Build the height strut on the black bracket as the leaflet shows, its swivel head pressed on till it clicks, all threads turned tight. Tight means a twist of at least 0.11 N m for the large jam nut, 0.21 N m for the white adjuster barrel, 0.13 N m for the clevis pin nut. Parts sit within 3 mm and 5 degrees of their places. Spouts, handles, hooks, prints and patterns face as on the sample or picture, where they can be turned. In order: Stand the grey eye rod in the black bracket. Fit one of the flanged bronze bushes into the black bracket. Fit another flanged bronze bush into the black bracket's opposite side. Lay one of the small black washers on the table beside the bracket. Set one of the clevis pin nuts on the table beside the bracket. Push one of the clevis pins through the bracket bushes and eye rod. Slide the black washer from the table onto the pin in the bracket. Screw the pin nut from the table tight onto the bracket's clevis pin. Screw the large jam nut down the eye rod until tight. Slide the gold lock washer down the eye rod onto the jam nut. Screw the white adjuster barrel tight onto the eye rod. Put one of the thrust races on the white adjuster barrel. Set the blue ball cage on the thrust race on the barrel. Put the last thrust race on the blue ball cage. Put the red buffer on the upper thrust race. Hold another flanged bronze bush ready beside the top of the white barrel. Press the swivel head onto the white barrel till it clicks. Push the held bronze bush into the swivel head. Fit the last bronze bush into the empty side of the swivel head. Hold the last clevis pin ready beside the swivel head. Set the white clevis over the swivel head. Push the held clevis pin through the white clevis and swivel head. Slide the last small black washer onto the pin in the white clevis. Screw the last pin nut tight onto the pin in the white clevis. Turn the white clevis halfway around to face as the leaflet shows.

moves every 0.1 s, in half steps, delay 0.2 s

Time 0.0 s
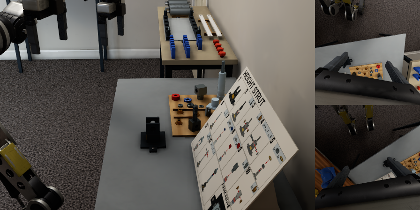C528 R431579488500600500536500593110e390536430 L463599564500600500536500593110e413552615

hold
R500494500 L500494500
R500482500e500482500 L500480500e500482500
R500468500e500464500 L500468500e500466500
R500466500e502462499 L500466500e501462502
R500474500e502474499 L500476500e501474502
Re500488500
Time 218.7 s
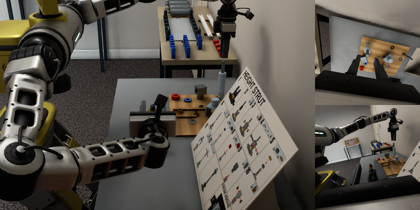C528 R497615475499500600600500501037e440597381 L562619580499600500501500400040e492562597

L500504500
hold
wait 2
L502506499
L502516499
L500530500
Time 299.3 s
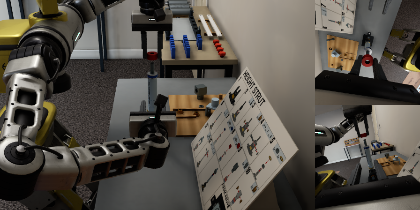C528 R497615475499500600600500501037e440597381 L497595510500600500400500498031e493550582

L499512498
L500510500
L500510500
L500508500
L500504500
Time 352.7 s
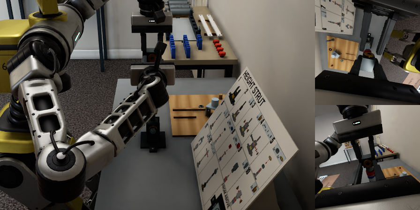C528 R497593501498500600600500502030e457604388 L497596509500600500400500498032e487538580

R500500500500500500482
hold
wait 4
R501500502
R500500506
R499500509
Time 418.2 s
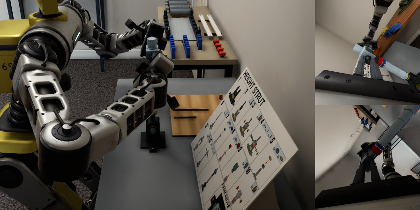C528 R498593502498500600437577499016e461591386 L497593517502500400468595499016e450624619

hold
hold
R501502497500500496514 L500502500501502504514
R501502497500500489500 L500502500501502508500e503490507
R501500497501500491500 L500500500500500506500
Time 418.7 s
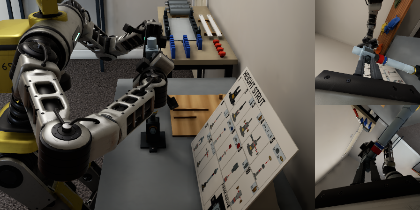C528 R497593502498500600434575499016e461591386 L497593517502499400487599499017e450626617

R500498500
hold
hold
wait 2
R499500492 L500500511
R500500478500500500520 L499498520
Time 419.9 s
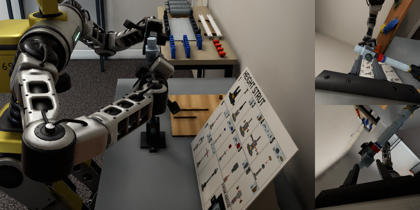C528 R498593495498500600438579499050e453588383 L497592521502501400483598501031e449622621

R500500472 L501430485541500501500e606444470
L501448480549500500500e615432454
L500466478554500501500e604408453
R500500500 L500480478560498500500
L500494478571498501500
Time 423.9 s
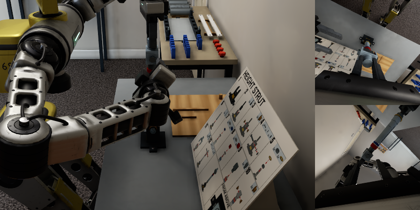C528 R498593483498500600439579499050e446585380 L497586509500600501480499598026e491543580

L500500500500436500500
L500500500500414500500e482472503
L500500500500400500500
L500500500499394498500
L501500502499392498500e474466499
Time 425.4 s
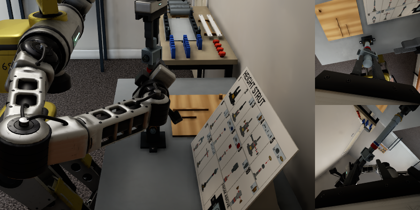C528 R498593483498500600439579499050e446585380 L497586509500600499469499405025e474522577

L501500502500448500500
L500500500500468500500
L500500500501484502500
hold
hold
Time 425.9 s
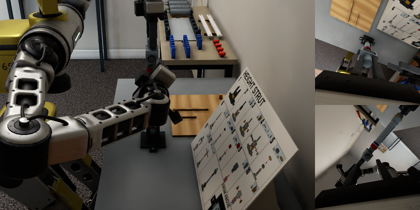C528 R498593483498500600438579499050e446585380 L497586509500600500521499402025e467517574

hold
L498500501500500500515
hold
hold
hold
hold
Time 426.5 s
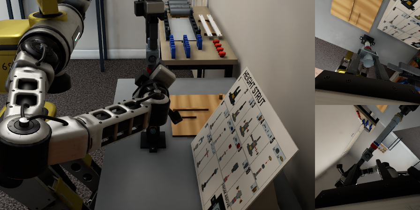C528 R498593483498500600439579499050e446585380 L497586509500600500521500402040e467517574

hold
L500494500
L500486500500500500503
L500474500
L502462499500500500504
L500452500
L500446500
L500448500
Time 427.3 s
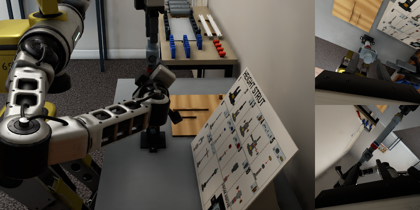C528 R498593483498500600439579499050e446585380 L497580509500600500521500402047e466516574

L500458500500500500503
L500472500
L500484500
L500492500
L500498500
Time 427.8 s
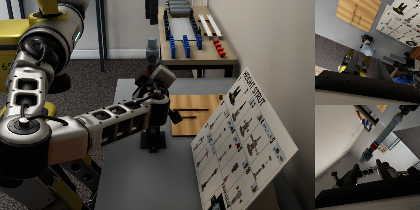C528 R498593483498500600439579499050e446585380 L497568509500600499521499402050e464514574

hold
hold
hold
hold
hold
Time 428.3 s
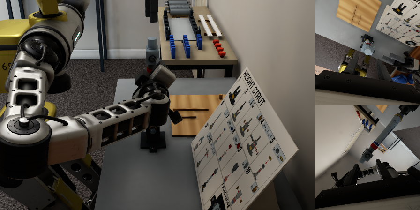C528 R498593483498500600439579499050e446585380 L497567509500600500521500402050e464514573

hold
hold
hold
hold
hold
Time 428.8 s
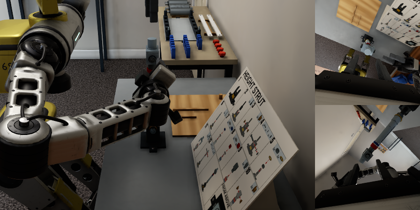C528 R498593483498500600439579499050e446585380 L497567509500600500521500402050e464514573

done
